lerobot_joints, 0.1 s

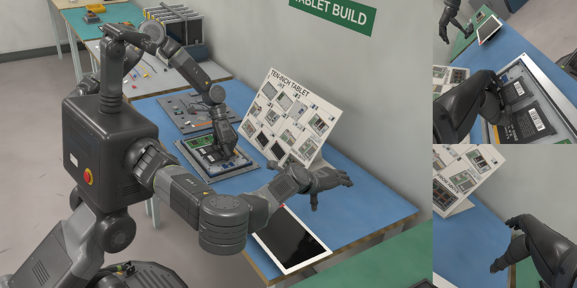R joints 52 108 -53 121 -138 25 -121, 475 -481 105, 41 -8 -91, 91 -4 42, 96, tips 15 -12 123, 21 106 124, 4 106 125, -13 107 122, -28 104 102. L joints 137 1 -145 96 12 32 90, 435 -45 24, -2 5 -100, 20 98 4, 30, tips 17 -16 107, 16 -78 108, 6 -45 65, -10 -42 58, -22 -41 53. Torso joints 175. Base. Camera -371 -975 878, 54 64 -55, 77 -64 1
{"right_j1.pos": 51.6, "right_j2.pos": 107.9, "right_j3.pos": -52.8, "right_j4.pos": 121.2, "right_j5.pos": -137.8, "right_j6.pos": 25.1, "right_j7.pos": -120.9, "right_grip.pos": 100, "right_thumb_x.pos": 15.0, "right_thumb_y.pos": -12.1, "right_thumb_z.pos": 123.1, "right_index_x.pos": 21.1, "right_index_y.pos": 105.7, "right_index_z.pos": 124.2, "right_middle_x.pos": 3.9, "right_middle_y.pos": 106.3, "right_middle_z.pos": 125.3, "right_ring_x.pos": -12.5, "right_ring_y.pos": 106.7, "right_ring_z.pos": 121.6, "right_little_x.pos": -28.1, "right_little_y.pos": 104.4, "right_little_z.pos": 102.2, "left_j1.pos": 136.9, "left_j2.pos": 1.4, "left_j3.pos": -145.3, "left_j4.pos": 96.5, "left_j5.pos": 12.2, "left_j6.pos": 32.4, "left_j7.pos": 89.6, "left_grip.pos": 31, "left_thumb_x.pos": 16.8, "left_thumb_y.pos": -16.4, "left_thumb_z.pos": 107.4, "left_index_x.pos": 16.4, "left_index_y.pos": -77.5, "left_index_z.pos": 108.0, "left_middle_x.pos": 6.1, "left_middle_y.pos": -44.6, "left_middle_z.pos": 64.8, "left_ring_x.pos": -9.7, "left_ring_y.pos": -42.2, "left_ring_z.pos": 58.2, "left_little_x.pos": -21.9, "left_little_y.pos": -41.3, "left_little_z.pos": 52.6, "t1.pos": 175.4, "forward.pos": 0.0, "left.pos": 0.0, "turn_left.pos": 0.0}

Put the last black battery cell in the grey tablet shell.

{"right_j1.pos": 51.7, "right_j2.pos": 107.9, "right_j3.pos": -53.0, "right_j4.pos": 121.3, "right_j5.pos": -138.0, "right_j6.pos": 25.0, "right_j7.pos": -120.8, "right_grip.pos": 100, "right_thumb_x.pos": 14.9, "right_thumb_y.pos": -12.0, "right_thumb_z.pos": 123.1, "right_index_x.pos": 21.1, "right_index_y.pos": 105.6, "right_index_z.pos": 124.3, "right_middle_x.pos": 3.9, "right_middle_y.pos": 106.3, "right_middle_z.pos": 125.3, "right_ring_x.pos": -12.6, "right_ring_y.pos": 106.7, "right_ring_z.pos": 121.6, "right_little_x.pos": -28.1, "right_little_y.pos": 104.4, "right_little_z.pos": 102.2, "left_j1.pos": 135.4, "left_j2.pos": 2.1, "left_j3.pos": -144.3, "left_j4.pos": 95.8, "left_j5.pos": 9.3, "left_j6.pos": 33.0, "left_j7.pos": 91.2, "left_grip.pos": 15, "left_thumb_x.pos": 16.7, "left_thumb_y.pos": -19.3, "left_thumb_z.pos": 106.5, "left_index_x.pos": 16.4, "left_index_y.pos": -74.1, "left_index_z.pos": 107.1, "left_middle_x.pos": 6.1, "left_middle_y.pos": -44.7, "left_middle_z.pos": 64.8, "left_ring_x.pos": -9.8, "left_ring_y.pos": -42.0, "left_ring_z.pos": 58.1, "left_little_x.pos": -21.6, "left_little_y.pos": -41.3, "left_little_z.pos": 52.5, "t1.pos": 176.0, "forward.pos": 0.1, "left.pos": 0.0, "turn_left.pos": 0.0}
